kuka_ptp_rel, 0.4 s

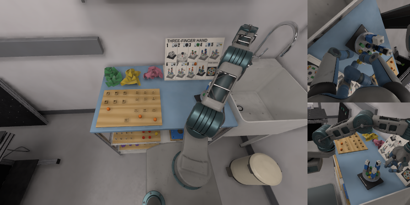R joints 17 17 53 47 8 104 -140, 561 -280 162, -32 25 -91, -10 95 30, 0, tips 0 -32 158, 14 0 159, 0 -24 98, -14 0 159. Torso joints 591. Base. Head -2 57. Camera 10 160 731, 55 -2 -83, -3 -100 0

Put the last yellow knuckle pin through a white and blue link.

PTP_REL {A1 -3.30, A2 5.90, A3 -2.80, A4 9.81, A5 -0.36, A6 -7.01, A7 -2.20}
